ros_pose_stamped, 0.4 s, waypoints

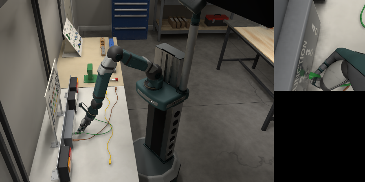R 608 -97 47, 84 23 -49, -35 -46 -82, 1, tips 16 35 124, 16 57 126, 7 45 63. Base. Camera 1075 1021 1256, -52 -61 -59, -78 63 4
pose: {position: {x: 0.6081, y: -0.0968, z: 0.0468}, orientation: {x: -0.768, y: 0.392, z: -0.373, w: 0.342}}
gripper: {position: 0.0009}
thumb: {thumb_x: 0.0160, thumb_y: 0.0350, thumb_z: 0.1240}
index: {index_x: 0.0159, index_y: 0.0574, index_z: 0.1255}
middle: {middle_x: 0.0068, middle_y: 0.0446, middle_z: 0.0627}
base: {forward: 0.0000, left: 0.0000, turn_left: 0.000}

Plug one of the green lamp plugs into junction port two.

pose: {position: {x: 0.6247, y: -0.1045, z: 0.0491}, orientation: {x: -0.772, y: 0.388, z: -0.372, w: 0.340}}
gripper: {position: 0.0000}
thumb: {thumb_x: 0.0209, thumb_y: 0.0641, thumb_z: 0.1103}
index: {index_x: 0.0218, index_y: 0.0273, index_z: 0.1105}
middle: {middle_x: 0.0067, middle_y: 0.0446, middle_z: 0.0627}
base: {forward: 0.0001, left: 0.0000, turn_left: 0.000}
